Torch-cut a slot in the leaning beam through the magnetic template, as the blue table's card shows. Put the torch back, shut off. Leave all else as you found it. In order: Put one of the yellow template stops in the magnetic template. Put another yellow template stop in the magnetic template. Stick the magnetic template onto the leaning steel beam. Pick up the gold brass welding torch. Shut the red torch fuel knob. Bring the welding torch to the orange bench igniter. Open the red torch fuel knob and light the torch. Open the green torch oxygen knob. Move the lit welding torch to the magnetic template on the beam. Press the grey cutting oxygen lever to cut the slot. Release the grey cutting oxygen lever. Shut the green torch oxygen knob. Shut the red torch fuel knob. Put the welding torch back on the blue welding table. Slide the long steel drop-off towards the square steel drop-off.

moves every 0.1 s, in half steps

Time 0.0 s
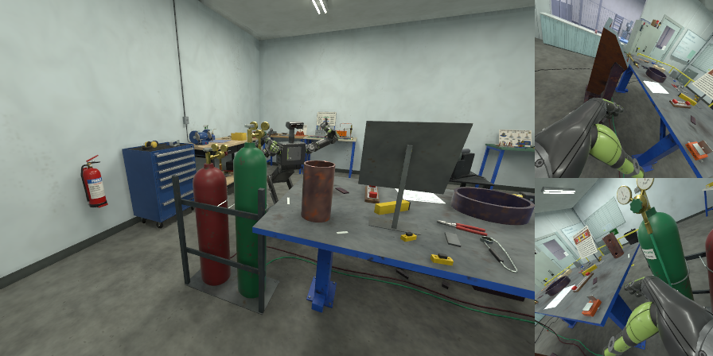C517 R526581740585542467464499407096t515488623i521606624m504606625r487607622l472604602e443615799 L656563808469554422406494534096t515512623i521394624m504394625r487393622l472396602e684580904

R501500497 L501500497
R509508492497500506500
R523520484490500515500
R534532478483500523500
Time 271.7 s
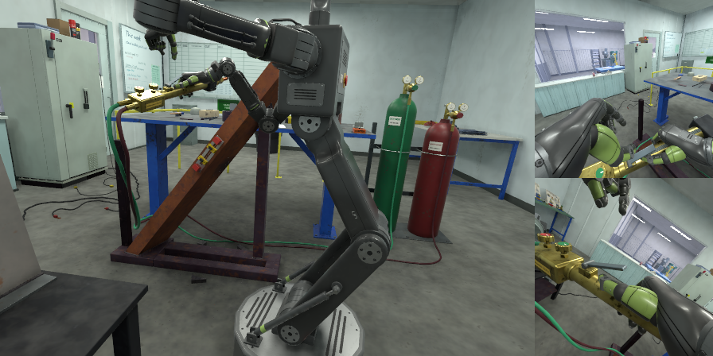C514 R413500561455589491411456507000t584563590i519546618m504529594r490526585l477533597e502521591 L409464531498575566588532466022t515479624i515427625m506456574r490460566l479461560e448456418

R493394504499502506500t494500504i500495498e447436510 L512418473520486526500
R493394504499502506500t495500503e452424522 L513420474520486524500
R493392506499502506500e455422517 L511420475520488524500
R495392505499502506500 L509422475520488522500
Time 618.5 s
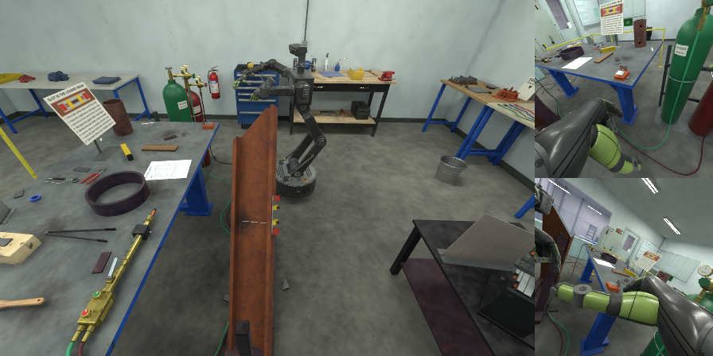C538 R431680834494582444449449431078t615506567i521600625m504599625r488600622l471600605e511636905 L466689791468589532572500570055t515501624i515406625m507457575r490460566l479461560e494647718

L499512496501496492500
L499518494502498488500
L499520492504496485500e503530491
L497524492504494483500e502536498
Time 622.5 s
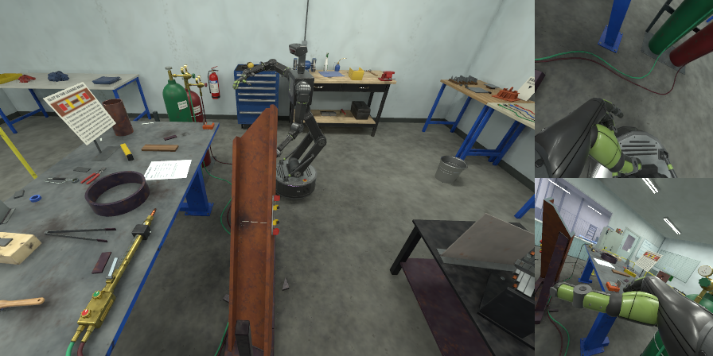C538 R431680834494582444449449431078t615506567i521600625m504599625r488600622l471600605e511636905 L505807715518555581574438526055t515501624i515406625m507457575r490460566l479461560e563728724

L524530381436514530500e493502531
L545530384434516518500e493500531
L566530391434518506500e493500531
L588528400439522495500e491500532
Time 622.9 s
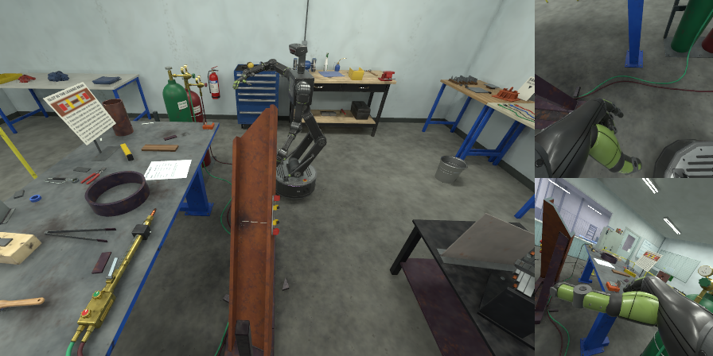C538 R431680834494582444449449431078t615506567i521600625m504599625r488600622l471600605e511636905 L515815689516588545585465539055t515501624i515406625m507457575r490460566l479461560e562728731

L606526411443522486500e490500530
L618522425450522477500e490500530
L617512442460514476500e486498526
L593502458473500482500e479496521
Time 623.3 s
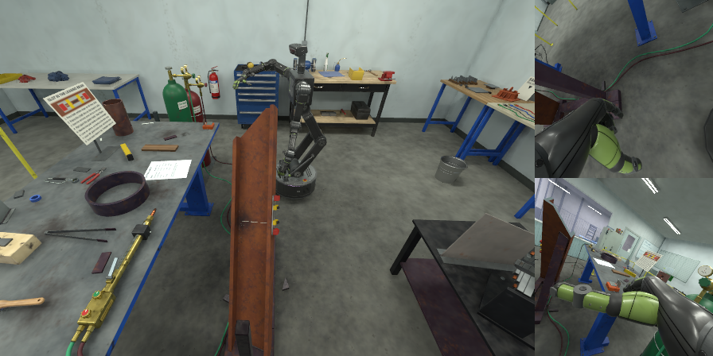C538 R431680834494582444449449431078t615506567i521600625m504599625r488600622l471600605e511636905 L540820672533594509586466538055t515501624i515406625m507457575r490460566l479461560e560728736

L559494473487484496500e470494513
L526488484497466509500e460492504
L499484492505454519500e456490501
L486484498508448527500e453488497
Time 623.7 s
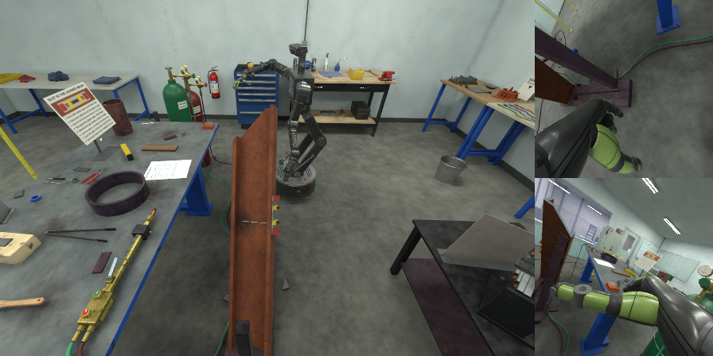C538 R431680834494582444449449431078t615506567i521600625m504599625r488600622l471600605e511636905 L548819669527596512577472558055t515501624i515406625m507457575r490460566l479461560e553727738

L484486500510448529500e455488495
L485488506512452526500e459488494
L487488508512456524500e461488496
L489490510510458523500e465486497
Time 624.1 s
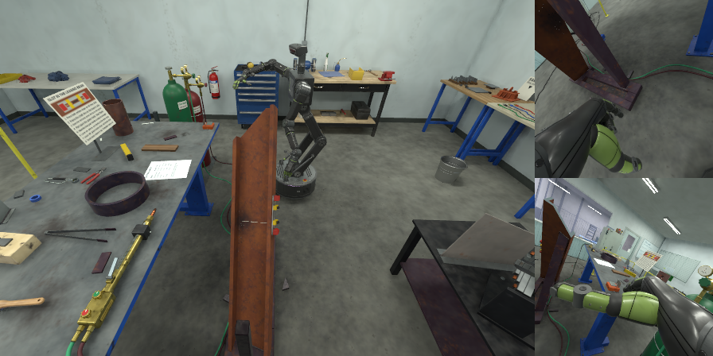C538 R431680834494582444449449431078t615506567i521600625m504599625r488600622l471600605e511636905 L544816670503597524558479579055t515501624i515406625m507457575r490460566l479461560e544724737

L499494508507462519500e469486497
L515498506502466512500e475488496
L533502503499470504500e481492497
L545506503497474496500e486494498
